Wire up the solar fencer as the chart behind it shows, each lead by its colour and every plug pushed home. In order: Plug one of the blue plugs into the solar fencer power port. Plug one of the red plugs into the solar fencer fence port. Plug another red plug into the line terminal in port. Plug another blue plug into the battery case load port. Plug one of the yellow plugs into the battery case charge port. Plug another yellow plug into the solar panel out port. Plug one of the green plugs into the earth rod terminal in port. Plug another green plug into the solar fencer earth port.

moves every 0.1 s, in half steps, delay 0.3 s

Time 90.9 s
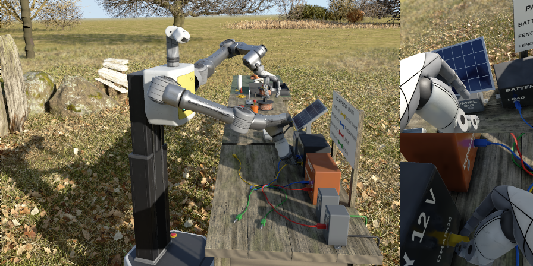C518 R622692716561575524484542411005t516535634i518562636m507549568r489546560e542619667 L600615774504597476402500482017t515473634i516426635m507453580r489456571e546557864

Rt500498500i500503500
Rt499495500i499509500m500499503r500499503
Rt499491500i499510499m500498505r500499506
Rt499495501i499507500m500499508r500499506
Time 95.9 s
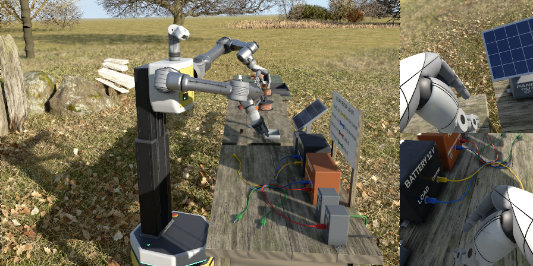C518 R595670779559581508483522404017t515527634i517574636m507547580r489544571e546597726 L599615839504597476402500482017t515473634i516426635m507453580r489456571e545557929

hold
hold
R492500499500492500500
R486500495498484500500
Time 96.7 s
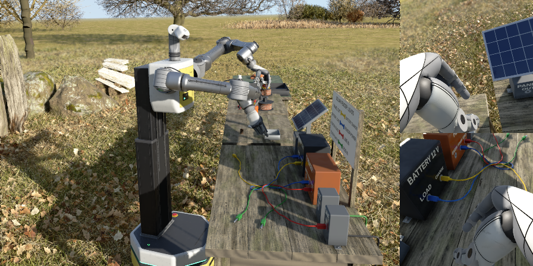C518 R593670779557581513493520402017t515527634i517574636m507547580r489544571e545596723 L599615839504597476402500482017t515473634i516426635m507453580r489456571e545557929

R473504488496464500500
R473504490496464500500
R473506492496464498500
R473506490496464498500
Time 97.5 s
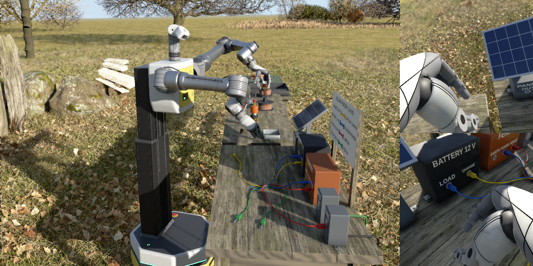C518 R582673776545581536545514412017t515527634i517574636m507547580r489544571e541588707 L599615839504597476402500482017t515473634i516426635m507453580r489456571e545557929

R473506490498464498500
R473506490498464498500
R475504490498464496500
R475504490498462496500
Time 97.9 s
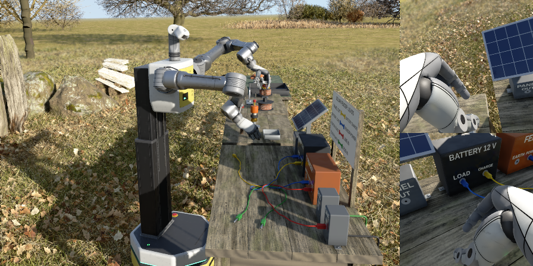C518 R576675774535582546568512427017t515527634i517574636m507547580r489544571e537584699 L599615839504597476402500482017t515473634i516426635m507453580r489456571e545557929

R473504492498462496500
R473504492498464496500
R475506490498464496500
R473506490500462498500
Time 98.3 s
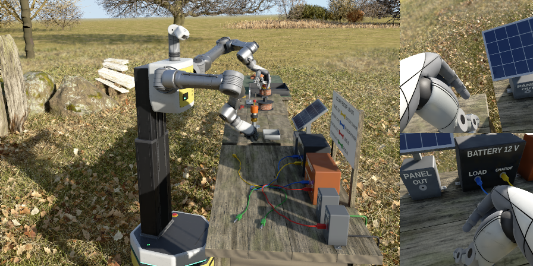C518 R571676773523582553585509449017t515527634i517574636m507547580r489544571e533581692 L599615839504597476402500482017t515473634i516426635m507453580r489456571e545557929

R473506492500462498500e465510452
R473506492500464496500e456530443
R475506490502464496500e454532443
R475504490502464496500e463518456
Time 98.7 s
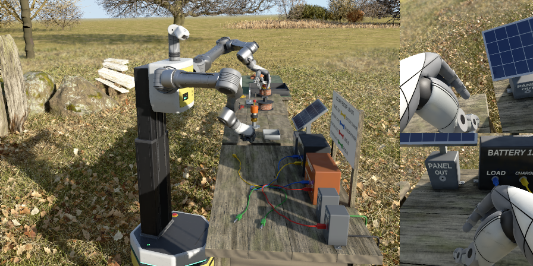C518 R565678771510582556596506474017t515527634i517574636m507547580r489544571e528580684 L599615839504597476402500482017t515473634i516426635m507453580r489456571e545557929

R475504492502464496500e472506470
R476506494502464496500e483500481
R476508494502464496500e489496489
R475516492502464496500e493498492
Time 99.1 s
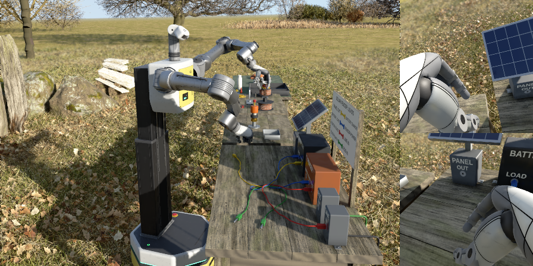C518 R559679770497582557600503501017t515527634i517574636m507547580r489544571e519584675 L599615838504597476402500482017t515473634i516426635m507453580r489456571e545557929

R482538493502472498500e498522498
R488558495500480500500e500550502
R492556497500490500500e496558500
R496542498
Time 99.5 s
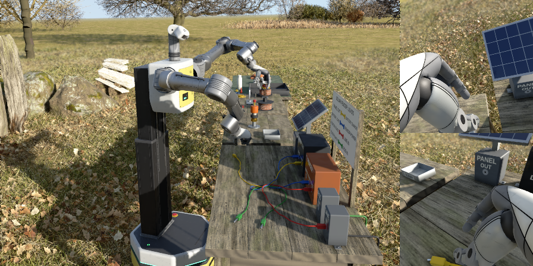C518 R555684768485582556597500526017t515527634i517574636m507547580r489544571e517585673 L599615839504597476402500482017t515473634i516426635m507453580r489456571e545557929

R496522500
hold
hold
R498498498
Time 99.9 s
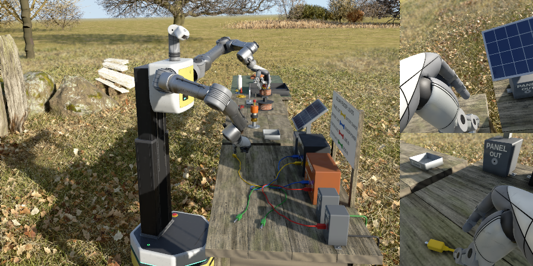C518 R554694768482582555595501530017t515527634i517574636m507547580r489544571e516595673 L599615839504597476402500482017t515473634i516426635m507453580r489456571e545557929

R498500500
R495508508
R491516521e500530504
R488520529500498498500e499546508
R486522531e494550506
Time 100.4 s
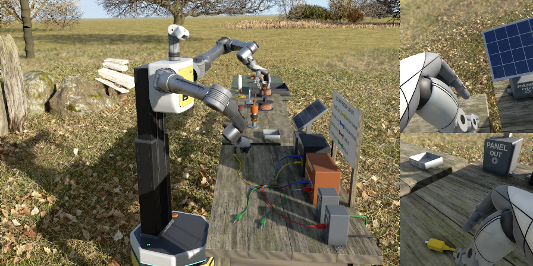C518 R554694769482582555595500530017t515527634i517574636m507547580r489544571e517596673 L599615839504597476402500482017t515473634i516426635m507453580r489456571e545557929

R488524531e495552508
R488524529e493552509
R488520527e495542508
R491514521e494532506
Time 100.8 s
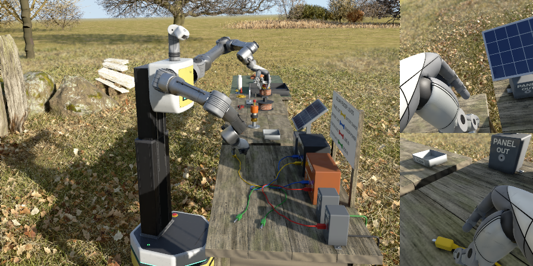C518 R552699775482582554595500531017t515527634i517574636m507547580r489544571e516606674 L599615839504597476402500482017t515473634i516426635m507453580r489456571e545557929

R493508510
hold
hold
hold
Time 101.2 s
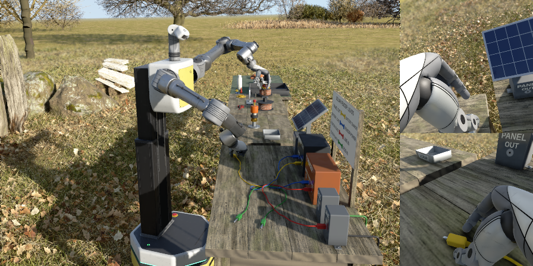C518 R550703780482582554595500531017t515527634i517574636m507547580r489544571e514614676 L599615839504597476402500482017t515473634i516426635m507453580r489456571e545557929

Rt501502501i500496500
Rt501504501i500494500
Rt501504500i500494500
Rt501506500i500494500
Rt501505500i500494500
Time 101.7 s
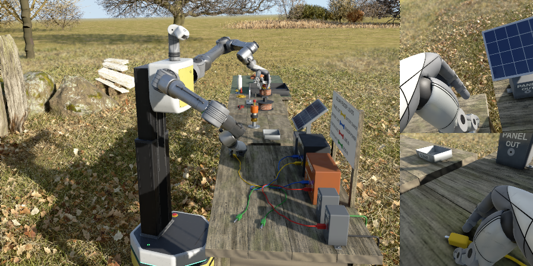C518 R550703780483582555595500531015t515528634i517572636m507547580r489544571e514614676 L599615839504597476402500482017t515473634i516426635m507453580r489456571e545557929

Rt501505500i501494500
Rt501505500i501493500
Rt501508498i502491497
Rt502522492i504478490m500500497r500500498
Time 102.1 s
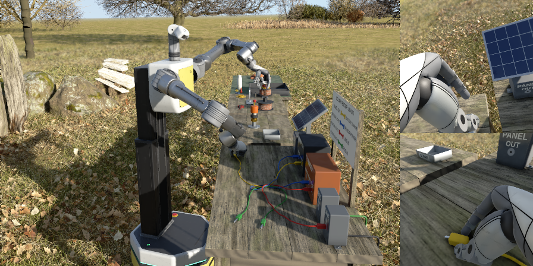C518 R550703780483582555595500531005t516534635i517565636m507547580r489544571e514614676 L599615839504597476402500482017t515473634i516426635m507453580r489456571e545557929

Rt504535484i506467482r500500497
R498486500t505537481i506465480m500500496r500500497
R498464500t505537482i506464480m500500497r500500497e499480492
R498440500t505537482m500500497r500500497e493472482
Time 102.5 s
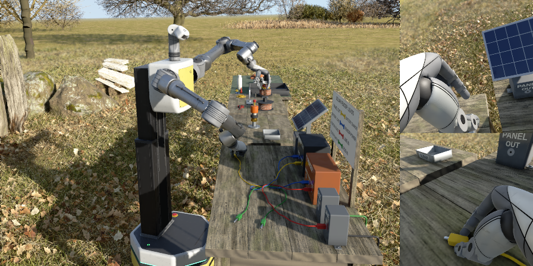C518 R550703780483582555595500531002t516536634i519562636m507547578r489544570e514614676 L599615839504597476402500482017t515473634i516426635m507453580r489456571e545557929

R498422498t505537482m500500497r500500497e495458480
R504414500500504502500t505537482m500500497r500501497e503446486
R514414503498514504500t505537482m500500497r500501497e507448491
R522436507499524508500t505537482m500500497r500501497
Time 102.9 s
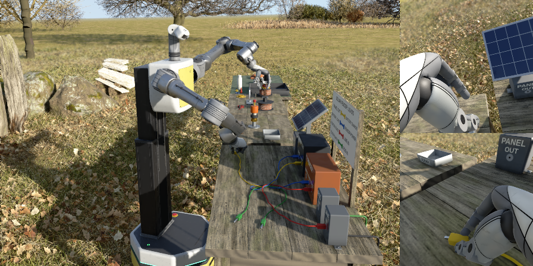C518 R550694780483582554595500530002t516537634i517562635m507547574r489544566e513608672 L599615839504597476402500482017t515473634i516426635m507453580r489456571e545557929

R528468506499530512500t505537482m500500497
R532490506499534514500t505537482m500501497r500501498
R536498506499536514500t505537482
R537500508499536512500t505537482r500501499
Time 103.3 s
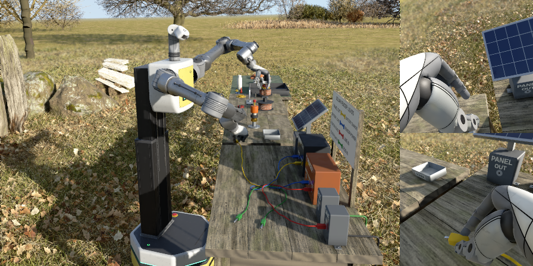C518 R554679781486582555598504518002t516537634i517562635m507547571r489545562e514603672 L599615839504597476402500482017t515473634i516426635m507453580r489456571e545557929

R534500506499536512500t505537482
R534500506501536512500t505537482
R535500508503536512500t505537482
R537500508503536512500t505537482
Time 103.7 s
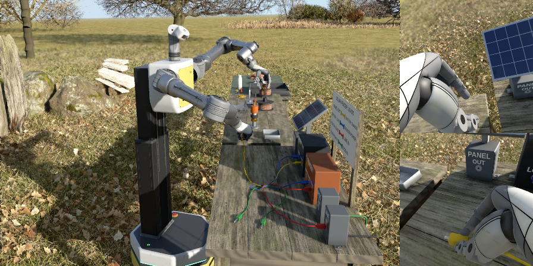C518 R562679782492581558599515492002t516537634i517562635m507548568r489546560e516610676 L599615839504597476402500482017t515473634i516426635m507453580r489456571e545557929

R535500508503536512500t505537482e526510532
R534500506505536512500t505537482e528500534
R534498506505536512500t505537482
R534498506507536512500t505537482
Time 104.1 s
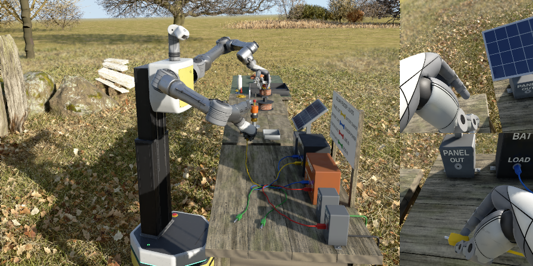C518 R571679784500580560591525467002t516537634i517562635m507548568r489546560e520614683 L599615839504597476402500482017t515473634i516426635m507453580r489456571e545557929

R535500508507536512500t505537482
R534500506507536510500t505537482
R534500506509536509500t505537482
R535500508511536509500t505537482
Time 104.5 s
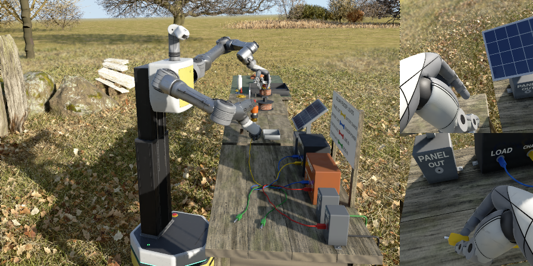C518 R579679786509577563576535446002t516537634i517562635m507548568r489546560e525617689 L599615839504597476402500482017t515473634i516426635m507453580r489456571e545557929

R535500508511536509500t505537482
R534498506510536507500t505537482
R534500506510536505500t505537482
R535500508510536505500t505537482
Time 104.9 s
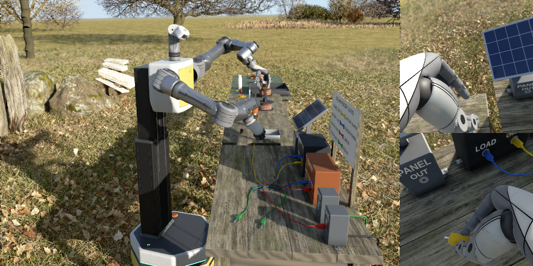C518 R588679787520574564556545430002t516537634i517562635m507548568r489546560e528620696 L599615839504597476402500482017t515473634i516426635m507453580r489456571e545557929

R533500508512536505500t505537482
R533498508512536505500t505537482
R533500508512536503500t505537482
R535500508512536503500t505537482
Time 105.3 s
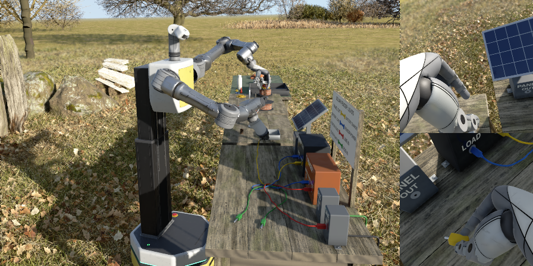C518 R597679789533570563534553422002t516537634i517562635m507548568r489546560e530624703 L599615839504597476402500482017t515473634i516426635m507453580r489456571e545557929

R535500508514536501500t505537482
R535500508514536501500t505537482
R535502508514536499500t505537482e516496537
R540512505512532499500t505537482e519490539
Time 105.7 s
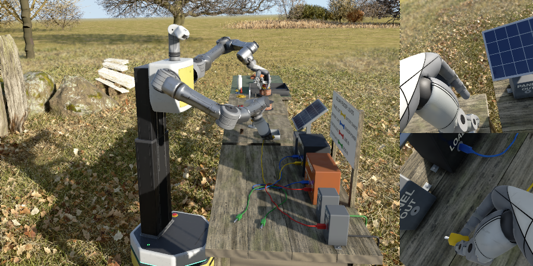C518 R605680791547566559511562422002t516537634i517562635m507548568r489546560e532627711 L599615839504597476402500482017t515473634i516426635m507453580r489456571e545557929

R550526503508524499500t505537482
R552538499506516498500t505537482
R546540495504508498500t505537482
R538536494502504498500t505537482
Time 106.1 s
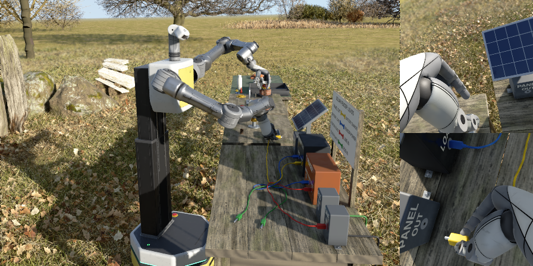C518 R615682792561561551492569428002t516537634i517562635m507548568r489546560e535627720 L599615839504597476402500482017t515473634i516426635m507453580r489456571e545557929

R530530494t505537482
R518520497t505537482
Rt505537482
Rt505537482
